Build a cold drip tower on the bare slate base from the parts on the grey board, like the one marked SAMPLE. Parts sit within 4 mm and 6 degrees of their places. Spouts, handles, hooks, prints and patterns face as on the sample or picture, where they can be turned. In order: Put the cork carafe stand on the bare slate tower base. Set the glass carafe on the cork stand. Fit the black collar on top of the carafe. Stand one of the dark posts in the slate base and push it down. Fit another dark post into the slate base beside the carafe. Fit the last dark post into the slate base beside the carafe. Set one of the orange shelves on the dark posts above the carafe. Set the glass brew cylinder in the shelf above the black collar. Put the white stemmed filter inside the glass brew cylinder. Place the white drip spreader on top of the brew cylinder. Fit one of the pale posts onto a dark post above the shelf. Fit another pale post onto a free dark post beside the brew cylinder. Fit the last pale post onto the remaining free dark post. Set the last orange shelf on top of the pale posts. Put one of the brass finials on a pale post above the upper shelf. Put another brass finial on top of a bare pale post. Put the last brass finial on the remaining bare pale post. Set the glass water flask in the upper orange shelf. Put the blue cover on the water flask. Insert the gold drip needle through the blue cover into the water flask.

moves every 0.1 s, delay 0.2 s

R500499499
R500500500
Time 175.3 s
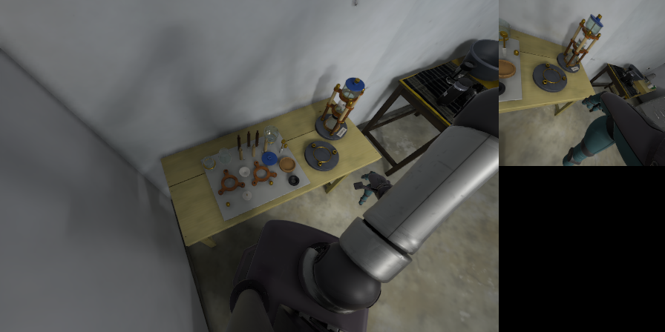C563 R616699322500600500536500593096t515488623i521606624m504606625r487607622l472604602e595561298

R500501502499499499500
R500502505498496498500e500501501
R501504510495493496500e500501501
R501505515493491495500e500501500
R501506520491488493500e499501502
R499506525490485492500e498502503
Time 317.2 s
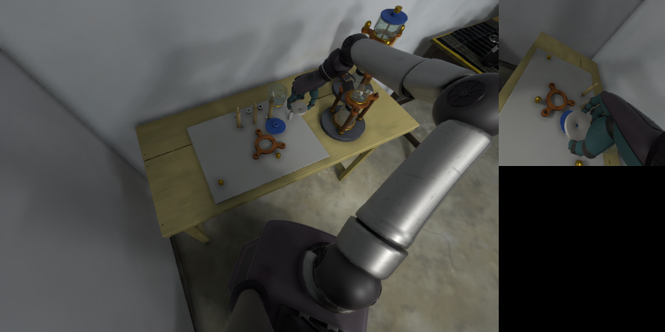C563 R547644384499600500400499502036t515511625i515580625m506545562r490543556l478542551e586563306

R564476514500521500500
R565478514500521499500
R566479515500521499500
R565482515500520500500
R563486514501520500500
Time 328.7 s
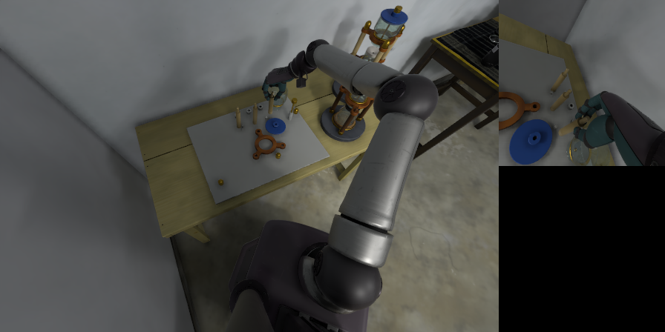C563 R522655407496600501404496527011t515535624i524563626m506560625r490541557l478541552e573575321

R528446496500506500500
R544452495500509500500
R553459494500511500500
R558464494500512500500
R561468493500513500500
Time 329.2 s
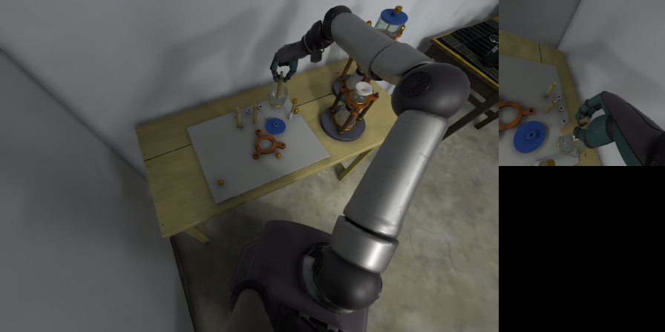C563 R530632407496600502406496533011t515535624i524563626m506560625r490543556l478542551e574565314

R563471494500513500500
R564473494500513500500
R565476494500513500500
R565478493500513500500
R566480493500514500500
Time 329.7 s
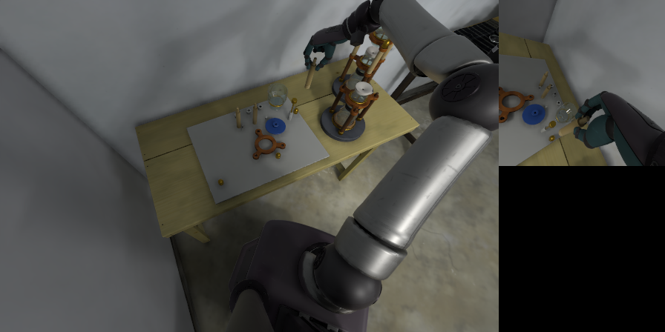C563 R556618405496600502414495550011t515535624i524563626m506560625r490543556l478542551e582558305

R566482493500514500500
R567484493500514500500
R568486493500514499500
R568490493500514499500
R567494494500514500500
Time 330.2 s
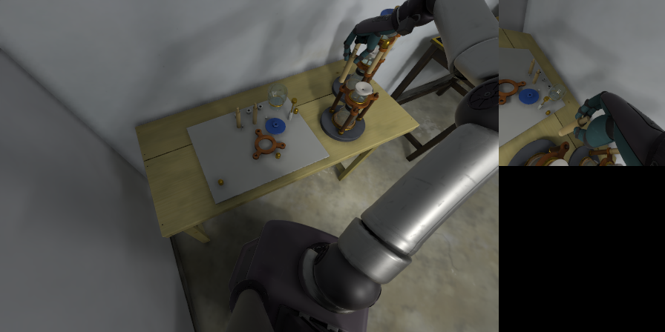C563 R585609402497600503426495567011t515535624i524563626m506560625r490543556l478542551e588557299

R564502494500513500500
R557511495500512500500
R541520495500509499500
R525526497
R511526498
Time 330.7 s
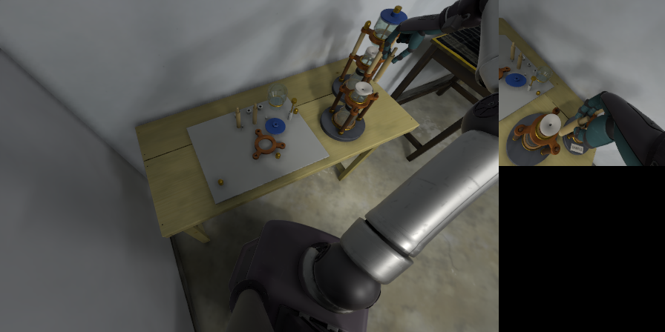C563 R613608400497600504441495580011t515535624i524563626m506560625r490543556l478542551e595563299

R503522499
R500514499
hold
hold
hold
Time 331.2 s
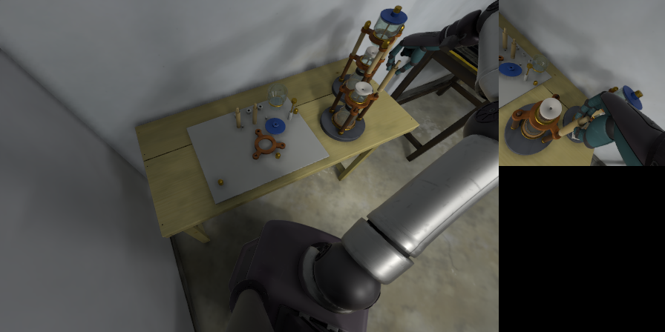C564 R619617397498600504444496583011t515535624i524563626m506560625r490543556l478542551e598565296

hold
hold
R498499499
hold
R498499499
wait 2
R501501499500500502500
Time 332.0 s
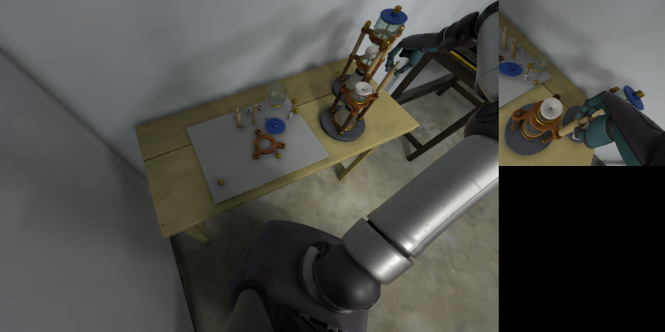C563 R619619399498600504444496583011t515535624i524563626m506560625r490543556l478542551e598566298

R502503500
R503505500500501503500t501509497i499492497m500497499
R502505500
R501505499500500502500
R500505499
R500506499
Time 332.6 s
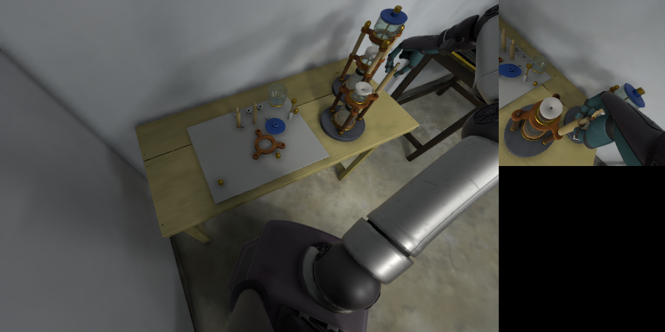C564 R619619398495600504444494583011t515535624i524562625m506559625r490543556l478542551e599567297

R500505499t502511497
Rt502512496i498492498m500496499
Rt502514496i498491498
Ri498490497
hold
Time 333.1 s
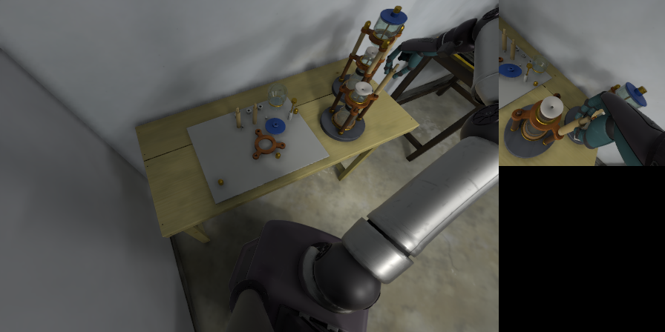C563 R620622400494600504445493583011t515535624i524562625m506559625r490543556l478542551e600569299

R499500498
Rt503514495
hold
Rt502511497i499492498
R499499499t501503499i500497499m500499499
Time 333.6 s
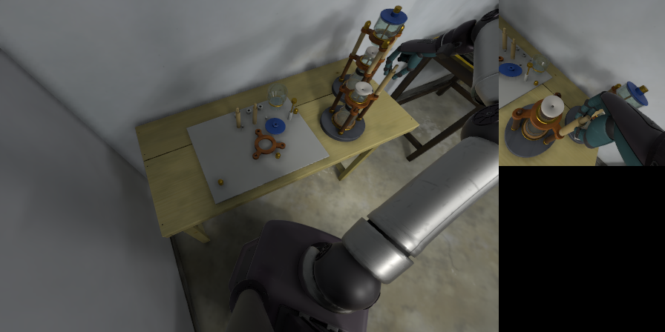C563 R620623400494600504445494583010t514535624i524562625m506559625r490543556l478542551e600569299

Rt500499500i500501500m500501500
Rt500497500i499503500m500503500
R499498499t500495500i499505500m500505500
R499493499t500491500i499508500m500509500r500498503l500499501
R500486499i500504500r500498506l501497503
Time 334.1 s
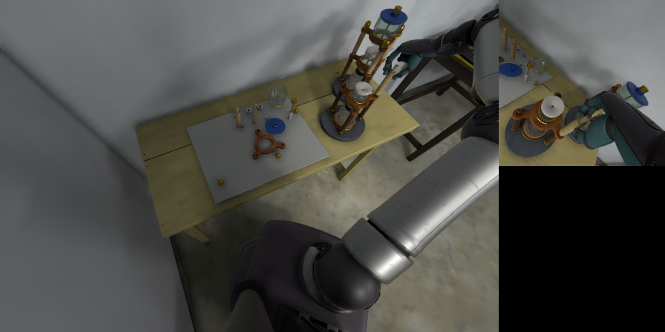C563 R620623400494600504445494583015t514533624i524565626m506561625r490543556l478542551e600569299

R500478499502500500500t501496500i500501500m500504501r500499504l501498505
R500472498503500500500i500498500r500500503l500499503
R503472496504500500500r500500502l500500502
R507477493504500500500l500500502
R510487491r500500502
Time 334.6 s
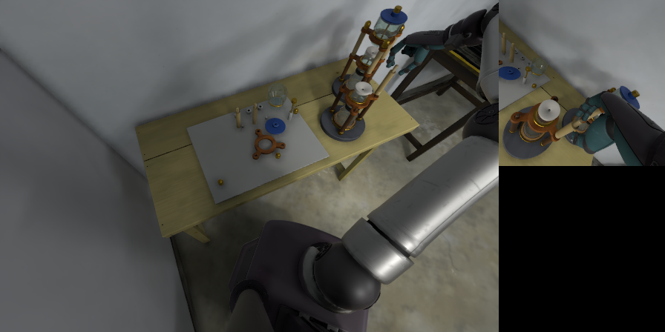C564 R620614398494600506444492583028t515525624i523569626m506569626r490541561l478539556e599566296

R511495491r500500502
R507500493r500500502l500500502
R504500496r500500502
hold
Rr500499501l501500501
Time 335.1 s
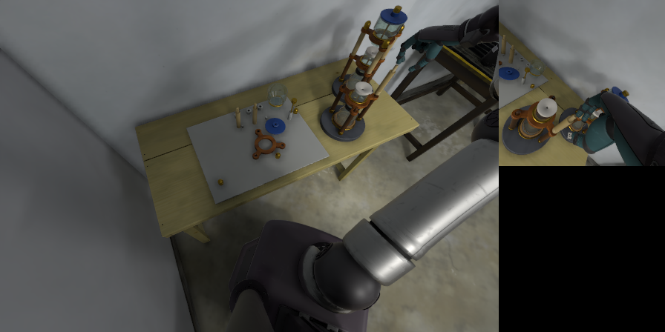C563 R624611397494599509445490583028t515525624i523568626m506568626r490541564l478539558e601566295

Rr500499501
R499500499
R499503499
R499506498
R499508498
R500511498
R501513500
